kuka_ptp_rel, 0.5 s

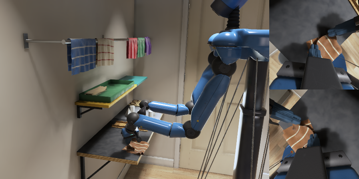R joints -16 17 82 22 -76 -39, 587 9 822, 28 45 -85, 81 -59 -5, 2. L joints -1 15 86 27 -83 -47, 588 101 824, 27 -47 -84, -78 -62 10, 2. Torso joints 667. Base. Camera 213 1439 1468, 24 -95 -22, -97 -25 2

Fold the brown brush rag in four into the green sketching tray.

R: PTP_REL {A1 -0.63, A2 -2.24, A3 6.75, A4 -0.60, A5 -3.96, A6 2.29}
R: GRIP(0.0)
L: PTP_REL {A1 0.06, A2 -2.36, A3 6.94, A4 -0.14, A5 -4.09, A6 2.06}
L: GRIP(5.5)
